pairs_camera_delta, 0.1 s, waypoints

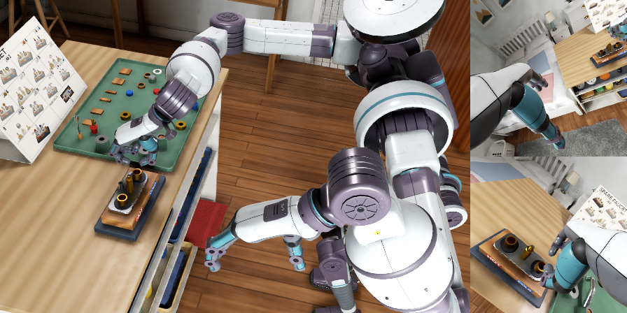R -280 19 1370, -7 72 69, -100 -8 -1, 10, tips 25 37 134, 26 80 135, 9 54 93. L 39 176 837, -7 72 69, 100 9 0, 119, tips 21 14 152, 30 -130 154, 6 -130 154. Camera 1927, 6 -73 -68

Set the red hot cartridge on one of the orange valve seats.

R: position x=+1 y=-10 z=-9 rotation rx=+0.2 ry=-0.1 rz=-0.2 grip=-1 thumb thumb_x=+0 thumb_y=+0 thumb_z=+0 index index_x=+0 index_y=+0 index_z=+0 middle middle_x=+0 middle_y=+1 middle_z=-2 | L: position x=+0 y=+0 z=+0 rotation rx=-0.1 ry=+0.1 rz=-0.1
